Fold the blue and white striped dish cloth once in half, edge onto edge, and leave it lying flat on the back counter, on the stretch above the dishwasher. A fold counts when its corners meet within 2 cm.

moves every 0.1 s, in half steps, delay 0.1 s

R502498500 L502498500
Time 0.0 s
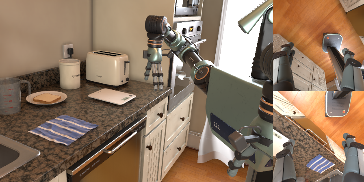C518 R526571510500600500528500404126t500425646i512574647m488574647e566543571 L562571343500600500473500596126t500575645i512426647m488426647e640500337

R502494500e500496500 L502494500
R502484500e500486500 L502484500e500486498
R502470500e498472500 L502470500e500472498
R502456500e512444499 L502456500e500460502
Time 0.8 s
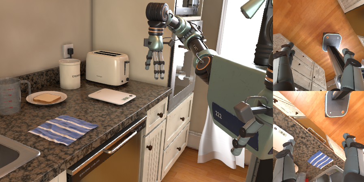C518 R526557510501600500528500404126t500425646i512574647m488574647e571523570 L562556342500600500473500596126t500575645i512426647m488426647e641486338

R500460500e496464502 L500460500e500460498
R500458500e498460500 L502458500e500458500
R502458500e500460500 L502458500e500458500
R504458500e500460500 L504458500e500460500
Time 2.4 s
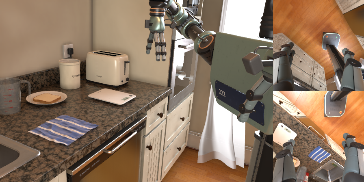C518 R526541509501600498530498405126t500425646i512574647m488574647e566513571 L562541343500600500473500596126t500575645i512426647m488426647e640470337

R508504470486482493500
R510504460480478491500
R513504451475476489500
R511504442469472488500
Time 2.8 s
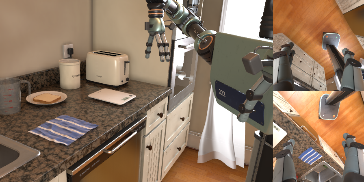C518 R528543501509598485544482412126t500425646i512574647m488574647e567510571 L562541343500600500473500596126t500575645i512426647m488426647e640470337

R511502436462470490500
R512498429456468492500
R510492422452470494500
R504484418448474495500
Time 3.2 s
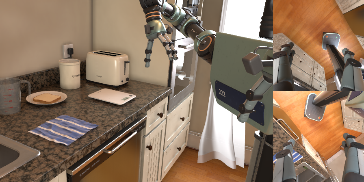C518 R530543485522589459560455434126t500425646i512574647m488574647e564510570 L562541343500600500473500596126t500575645i512426647m488426647e640470337

R498476418446478497500
R490470415442484501500
R480468421442492505500
R464466426441498509500
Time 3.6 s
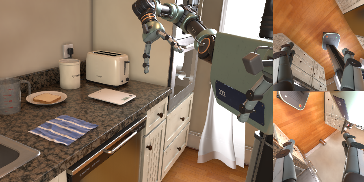C518 R528537467529566430566434465126t500425646i512574647m488574647e562507569 L562541342500600500473500596126t500575645i512426647m488426647e640470337

R447466431443508511500
R435472439451518514500
R425480448457528512500
R418492460468536508500
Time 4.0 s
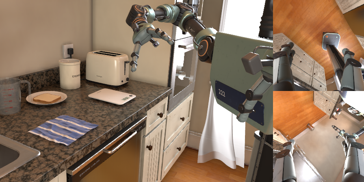C518 R514531453515538409569430483126t500425646i512574647m488574647e558503566 L562541342500600500473500596126t500575645i512426647m488426647e640470337

R413506472476542505500
R411522483484548499500
R418536496492548492500
R422548506499548488500
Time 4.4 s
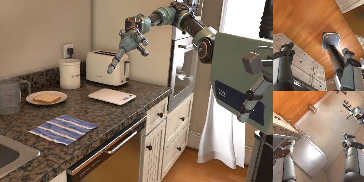C518 R494535449484526405561427470126t500425646i512574647m488574647e554502564 L562541343500600500473500596126t500575645i512426647m488426647e640470337

R431558515505546486500
R441566523511544485500
R450572530515542485500
R462574536517538485500
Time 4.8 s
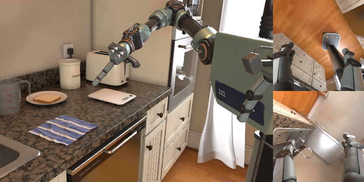C518 R479549454458535416539424449126t500425646i512574647m488574647e550501562 L562541342500600500473500596126t500575645i512426647m488426647e640470337

R470574539519536485500e484496491 Le500500498
R480572541519532485500e489500489 L504500500
R490566540519526485500
R496556538519522487500
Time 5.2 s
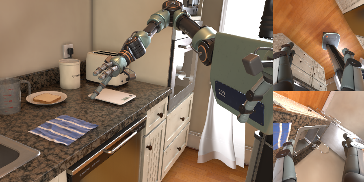C518 R474566463445550433517429432126t500425646i512574647m488574647e547502561 L562541343500600500473500596126t500575645i512426647m488426647e641470337

R500550534517518489500
R503540528514514491500
R503530522512510493500
R503520516508506494500
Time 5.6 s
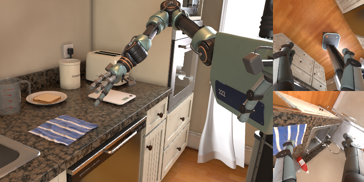C518 R473576470443561446504436423126t500425646i512574647m488574647e545501560 L562541343500600500473500596126t500575645i512426647m488426647e641470337

R504508508504504496500
hold
hold
hold
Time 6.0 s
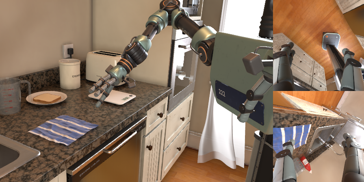C518 R474577471443563448502437422126t500425646i512574647m488574647e545500559 L562541343500600500473500596126t500575645i512426647m488426647e641470337

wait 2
R504496500
hold
R504496502
hold
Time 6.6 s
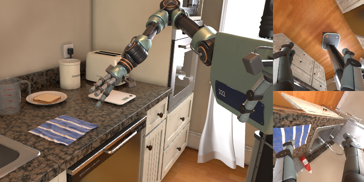C518 R474577471443563448502437422126t500425646i512574647m488574647e545501560 L562541343500600500473500596126t500575645i512426647m488426647e641470337

R504498500
R502500502t500506500i500494500m500494500
R500500506500502500500t500512500i500488500m500488500
R497500512500506500500t500511500i500489500m500489500
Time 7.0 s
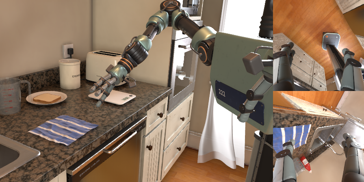C518 R474577471443563448502437422124t500429646i512570647m488570647e546503561 L562541342500600500473500596126t500575645i512426647m488426647e641470337

R495502524500512500500t500509499i500490499m500490499
R490504532500514500500t500507500i500489500m500489500
R486506535500514500500t500506500i500489500m500489500 L502498502
R482506537502516498500t500506500i500488500m500488500e526626531
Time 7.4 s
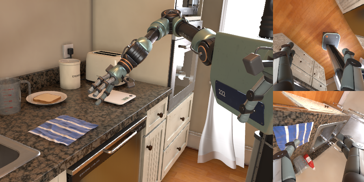C518 R472578476439563453495437422096t500441646i512555647m488555647e550521568 L562541342500600500473500596126t500575645i512426647m488426647e641470337

R476508539502514494500t500507500i500489500m500489500e521644513 Le498500500
R466508542503514490500t500507500i500489500m500489500
R460506540503512488500t500508500i500488500m500488500
R456508534503508486500t500509500i500488500m500488500
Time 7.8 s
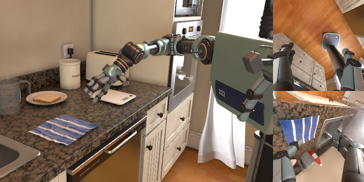C518 R465580485438567460484439423075t500449646i512541647m488541647e552553567 L562541343500600500473500596126t500575645i512426647m488426647e640470337

R452506530505504486500t500509500i500488500m500488500
R451506528505504482500t500509500i500490500m500490500
R451504524507504480500t500511500i500494500m500494500
R451506518507502478500t500512500i500496500m500496500
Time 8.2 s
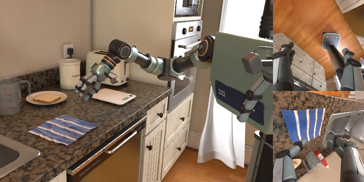C518 R454582491445575463474443422050t500460646i512528647m488528647e543574551 L562541343500600500473500596126t500575645i512426647m488426647e640470337

R453508512507502478500i500499500m500499500
R458510504507502478500t500505499i500495499m500495499
R462512494507500478500i500499500m500499500
R465514486509500478500t500505499i500497499m500497499
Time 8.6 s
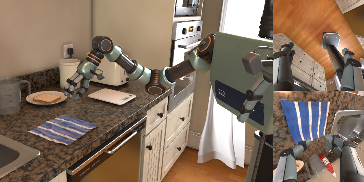C518 R444584492459585467465452419036t500471645i512524646m488524646e528580531 L562541343500600500473500596126t500575645i512426647m488426647e641470337

R467518480511500479500t500510497i500494498m500494498
R469522474513500479500t500502500i500501500m500501500
R474526469515502481500i500503501m500503501
R478526467515502483500
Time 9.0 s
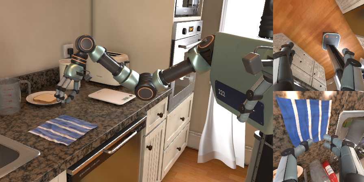C518 R437589488474593474459465416029t500476644i512522646m488522646e517578512 L562541343500600500473500596126t500575645i512426647m488426647e641470337

R482524465517502483500t500498501
R484524465517500483500
R488522465517500485500
R492520466517500485500
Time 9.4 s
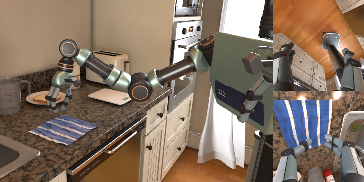C518 R433595480487598485455481413034t500474645i512525647m488525647e511572497 L562541342500600500473500596126t500575645i512426647m488426647e641470337

R496518466515500485500
R498516470513500487500
R499510478510500491500
R501504486506500494500
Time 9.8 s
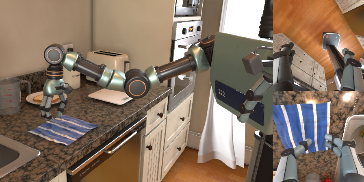C518 R432600473498600496454496411034t500473645i512525647m488525647e508565488 L562541342500600500473500596126t500575645i512426647m488426647e641470337

R502502494504500498500
hold
hold
hold
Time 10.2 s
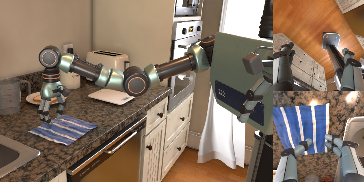C518 R432600472499600499454499411034t500473645i512525647m488525647e508564486 L562541342500600500473500596126t500575645i512426647m488426647e641470337

hold
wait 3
R502502500
R500508496
R500518494
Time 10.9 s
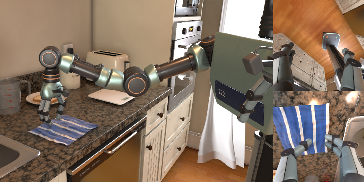C518 R432601471499600499454499411034t500473645i512525647m488525647e508564486 L562541342500600500473500596126t500575645i512426647m488426647e641470337

R500526494
R500534498
R502536500
R502536500
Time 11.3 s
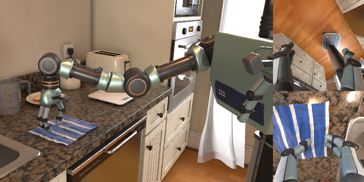C518 R432609470500600499454499411034t500473645i512525647m488525647e509565486 L562541342500600500473500596126t500575645i512426647m488426647e641470337

R502532500
R502522502
R502512502
R502504500
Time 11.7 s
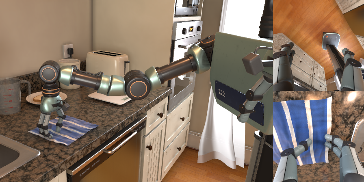C518 R432614470499600499454499411034t500473645i512525647m488525647e510567486 L562541342500600500473500596126t500575645i512426647m488426647e641470337

hold
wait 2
R502500502
R502504502
hold
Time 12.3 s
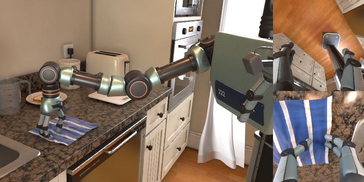C518 R432615470499600499454499411034t500473645i512525647m488525647e510567485 L562541342500600500473500596126t500575645i512426647m488426647e641470337

hold
R504504502t500502500i500498500m500498500
R502504502498500500500t500505499i500496499m500496499
R502506502t500509497i500493498m500493498
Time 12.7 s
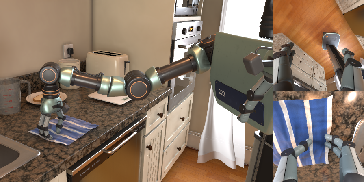C518 R432615470499600499454498411031t500475645i512523646m488523646e510567486 L562541342500600500473500596126t500575645i512426647m488426647e641470337

R502508502498500502500t500509497i500493498m500493498
Rt500506499
R504504502498500500500t500503500i500497500m500497500
R504504502496500500500t500502500i500497500m500497500
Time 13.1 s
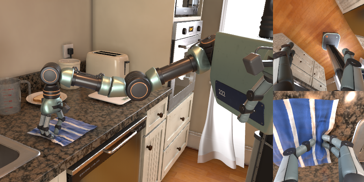C518 R432615470498600497454497411016t500484643i512517644m488517644e510568486 L562541342500600500473500596126t500575645i512426647m488426647e641470337

Rt500502500i500497500m500497500
R504504502498500502500t500502500i500497500m500497500
R502504500498500502500t500502500
Rt500502500i500498500m500498500
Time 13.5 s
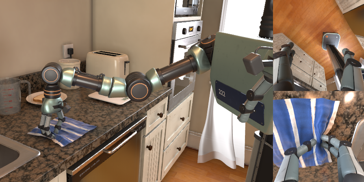C518 R432615470497600496454495411010t500487642i512513644m488513644e511569487 L562541342500600500473500596126t500575645i512426647m488426647e641470337

R502502500498500500500i500498500m500498500
Rt500501500i500498500
R504502502498500500500t500502500i500498500m500498500
hold
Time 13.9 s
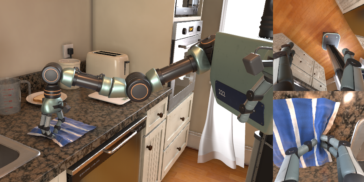C518 R432615470497600495454494411005t500489642i512511644m488511644e511570487 L562541342500600500473500596126t500575645i512426647m488426647e641470337

hold
Rt500501501i500498500m500499500
R502502500m500499500
Rt500501500m500498500
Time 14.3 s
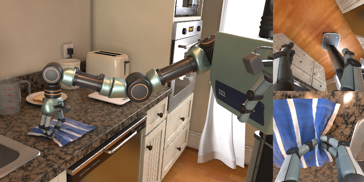C518 R432615470497600494454494411002t500491642i512510644m488510644e511570487 L562541342500600500473500596126t500575645i512426647m488426647e641470337

Rt500501500i500498500m500498500
Rt500501500m500498500
hold
Rt500502500i500498500
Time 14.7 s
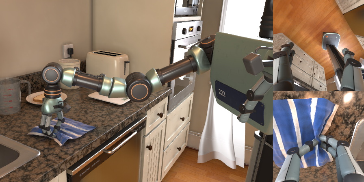C518 R432615470497600494454494411000t500491642i512509644m488508644e511570487 L562541342500600500473500596126t500575645i512426647m488426647e641470337

Rm500499500
R502500502
R502496502i500498500m500498500
R504488502498500502500t500502500
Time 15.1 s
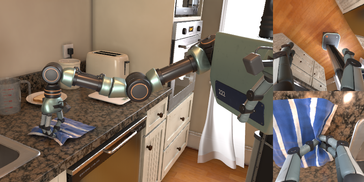C518 R432615470497600494454494411000t500492642i512508645m488507644e511569487 L562541342500600500473500596126t500575645i512426647m488426647e641470337

R506480504496500502500i500498500
R508478508496500502500t500502500i500498500m500498500
R507476510496500502500
R506482508t500503499i500497499m500497499
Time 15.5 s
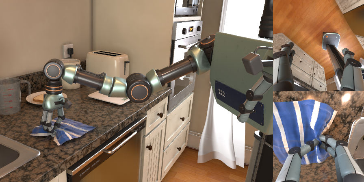C518 R432611472496600492454491412000t500493643i512507645m488507645e511571490 L562541342500600500473500596126t500575645i512426647m488426647e641470337

R504488506498500502500m500497499
Ri500497499
R504496502
hold
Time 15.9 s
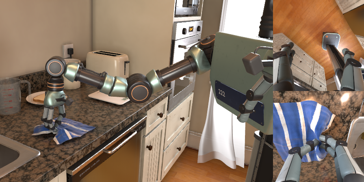C518 R433610472495599491454489412000t500493643i512506645m488506645e512572490 L562541342500600500473500596126t500575645i512426647m488426647e641470337

R502498502
hold
hold
R506492506496500502500
R507484510492502504500
